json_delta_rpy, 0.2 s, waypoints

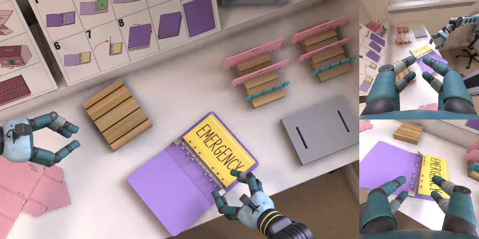R 426 -84 68, 52 63 -58, 82 -55 15, 50, tips 18 -33 131, 19 33 131, -19 33 131, -19 -33 131. L 441 265 305, 26 -82 -52, -96 -29 -3, 13, tips 18 14 131, 19 -15 131, -19 -15 131, -19 14 131. Base. Camera 241 18 1310, 26 3 -96, 14 -99 1

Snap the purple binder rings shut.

{"right": {"position": {"x": 2.8, "y": 7.8, "z": -7.6}, "grip": 0.45, "thumb": {"thumb_x": 0.0, "thumb_y": -0.1, "thumb_z": 0.0}, "index": {"index_x": 0.0, "index_y": 0.7, "index_z": -0.3}, "middle": {"middle_x": 0.0, "middle_y": 0.3, "middle_z": -0.1}, "ring": {"ring_x": 0.0, "ring_y": -0.3, "ring_z": -0.1}}, "left": {"position": {"x": 0.1, "y": 0.0, "z": 0.0}, "grip": 0.11, "thumb": {"thumb_x": -0.1, "thumb_y": -0.6, "thumb_z": -0.8}, "index": {"index_x": 0.0, "index_y": 0.2, "index_z": -0.8}, "middle": {"middle_x": 0.0, "middle_y": 0.1, "middle_z": 0.2}, "ring": {"ring_x": 0.0, "ring_y": -0.1, "ring_z": 0.1}}, "base": {"forward": 0.3, "left": 0.0, "turn_left": 0.0}}
